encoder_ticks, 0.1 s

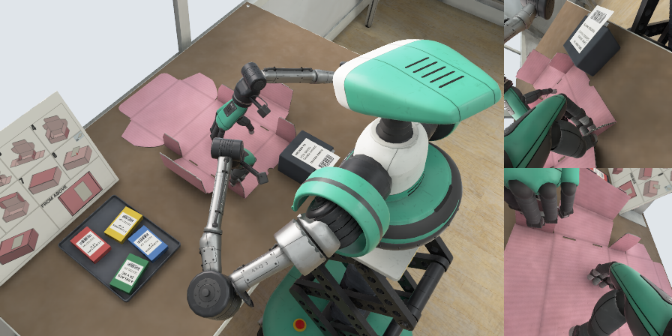R joints 63 24 -57 99 60 -85 0, 480 0 28, -12 -20 -97, 49 84 -23, 83, tips 15 -2 124, 21 97 124, 4 95 125, -12 97 122, -28 97 106. L joints 47 59 -41 134 78 -81 -31, 370 139 60, 17 21 -96, -3 98 21, 1, tips 15 -36 124, 21 -51 126, 4 -53 125, -13 -50 122, -28 -51 109. Torso joints 230. Base. Camera -107 746 1164, 34 -49 -80, -80 -60 3
2765,2324,1395,3171,2726,1083,2050,83,15,-2,124,21,97,124,4,95,125,-12,97,122,-28,97,106,2583,2723,1582,3569,2935,1125,1693,1,15,-36,124,21,-51,126,4,-53,125,-13,-50,122,-28,-51,109,230,0,0,2048

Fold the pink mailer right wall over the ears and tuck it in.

2766,2319,1389,3159,2728,1076,2048,86,15,-2,124,21,96,125,4,102,126,-13,96,122,-28,97,106,2584,2722,1582,3566,2935,1124,1691,0,17,-54,118,20,-41,122,4,-51,124,-12,-48,122,-28,-51,109,229,0,0,2048
